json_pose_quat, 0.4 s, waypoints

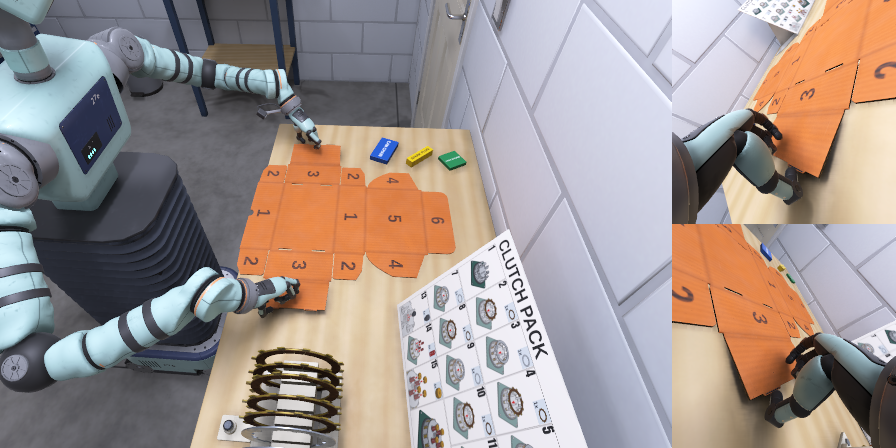R 537 -278 15, 15 4 -99, 80 58 15, 26, tips 10 12 91, 14 65 91, 5 36 62. L 535 245 15, 15 -4 -99, -81 57 -14, 27, tips 9 -11 91, 14 -65 92, 5 -36 62. Base. Camera 691 -652 745, -6 63 -77, 100 7 -1
{"right": {"position": [0.537, -0.278, 0.015], "rotation": [0.056, 0.457, 0.886, 0.054], "gripper": 0.026, "thumb": [0.010, 0.012, 0.091], "index": [0.014, 0.065, 0.091], "middle": [0.005, 0.036, 0.062]}, "left": {"position": [0.535, 0.245, 0.015], "rotation": [0.056, -0.461, 0.884, -0.052], "gripper": 0.027, "thumb": [0.009, -0.011, 0.091], "index": [0.014, -0.065, 0.092], "middle": [0.005, -0.036, 0.062]}, "base": [0.000, 0.000, 0.000]}

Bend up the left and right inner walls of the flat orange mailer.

{"right": {"position": [0.508, -0.263, 0.027], "rotation": [0.065, 0.458, 0.886, 0.032], "gripper": 0.022, "thumb": [0.021, 0.016, 0.089], "index": [0.014, 0.066, 0.092]}, "left": {"position": [0.505, 0.246, 0.026], "rotation": [0.062, -0.461, 0.885, -0.030], "gripper": 0.023, "thumb": [0.022, -0.016, 0.088], "index": [0.013, -0.065, 0.091]}, "base": [0.000, 0.001, 0.000]}
